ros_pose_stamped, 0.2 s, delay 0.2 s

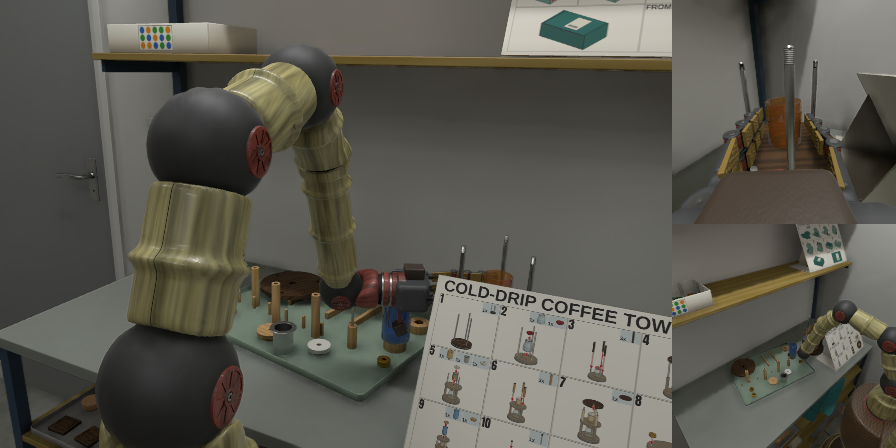R 577 -347 1008, 16 -99 0, -99 -16 1, 66. Base. Camera -361 -225 1397, 94 17 -28, 19 -98 2
pose: {position: {x: 0.5769, y: -0.3470, z: 1.0084}, orientation: {x: 0.539, y: -0.455, z: 0.538, w: 0.461}}
gripper: {position: 0.0663}
base: {forward: 0.0000, left: 0.0000, turn_left: 0.000}

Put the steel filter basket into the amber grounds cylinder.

pose: {position: {x: 0.5687, y: -0.3039, z: 1.0494}, orientation: {x: 0.542, y: -0.458, z: 0.536, w: 0.458}}
gripper: {position: 0.0726}
base: {forward: 0.0001, left: -0.0001, turn_left: 0.000}
